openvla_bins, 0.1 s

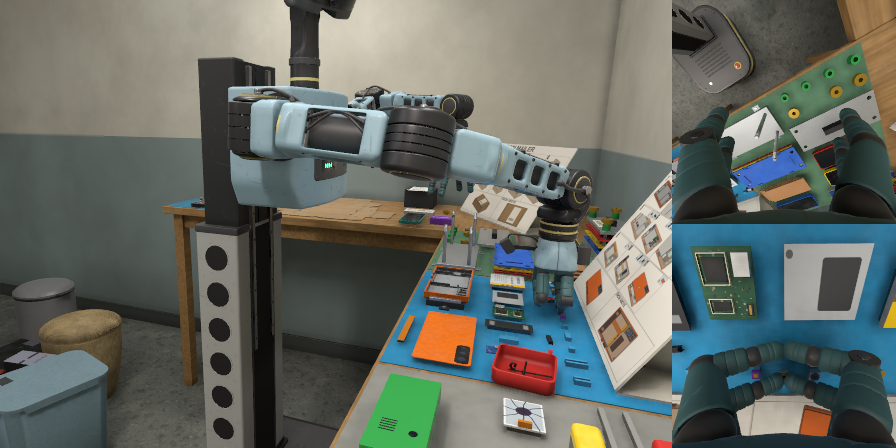R 377 154 808, -1 98 21, 33 -19 92, 0, tips 19 -7 108, 19 7 108, -19 8 109, -19 -8 109. L 318 -96 1255, -2 98 21, 76 -12 63, 112, tips 19 66 131, 19 -66 131, -19 -66 131, -19 66 131. Base. Camera 321, 1 -98 -21

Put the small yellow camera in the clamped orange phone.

123 124 129 128 128 128 0 128 128 128 128 128 128 128 128 128 128 128 128 128 128 128 128 128 128 255 128 128 128 128 128 128 128 128 128 128 128 128 128 128 128
